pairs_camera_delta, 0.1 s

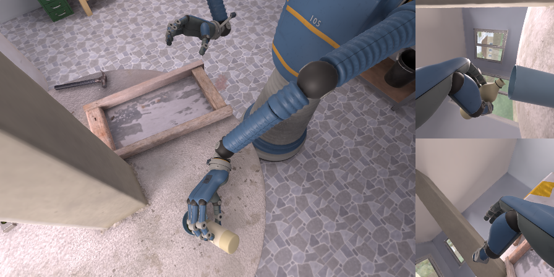R -90 -429 964, -22 84 -50, -88 -39 -27, 120, tips 27 1 198, 37 146 200, 7 148 200, -22 148 194. L 7 341 820, 21 98 2, 73 -17 66, 57, tips 28 -31 198, 37 -114 200, 7 -115 199, -22 -111 193. Camera 1100, -1 -42 -91

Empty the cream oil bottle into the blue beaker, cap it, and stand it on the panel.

R: position x=+18 y=+35 z=+11 rotation rx=+8.2 ry=-7.0 rz=-3.4 grip=-20 thumb thumb_x=+0 thumb_y=+12 thumb_z=+0 index index_x=+0 index_y=-11 index_z=+0 middle middle_x=+0 middle_y=-12 middle_z=+0 ring ring_x=+0 ring_y=-12 ring_z=+0 | L: position x=+10 y=+9 z=+4 rotation rx=+5.0 ry=-7.6 rz=+2.8 grip=-15 thumb thumb_x=+1 thumb_y=-31 thumb_z=-7 index index_x=+0 index_y=+18 index_z=-4 middle middle_x=+0 middle_y=+9 middle_z=-3 ring ring_x=+0 ring_y=+2 ring_z=+0
